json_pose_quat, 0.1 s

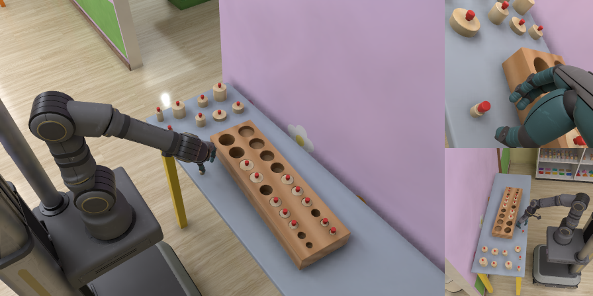R 380 -32 62, 1 0 -100, 85 53 0, 32, tips 13 17 104, 20 62 105, 6 62 105. Base. Camera 38 -693 939, 35 58 -74, 83 -55 -4
{"arm": {"position": [0.380, -0.032, 0.062], "rotation": [0.003, 0.485, 0.875, 0.000], "gripper": 0.032, "thumb": [0.013, 0.017, 0.104], "index": [0.020, 0.062, 0.105], "middle": [0.006, 0.062, 0.105]}, "base": [0.000, 0.000, 0.000]}

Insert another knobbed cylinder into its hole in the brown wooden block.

{"arm": {"position": [0.371, -0.009, 0.051], "rotation": [0.003, 0.440, 0.898, -0.001]}}
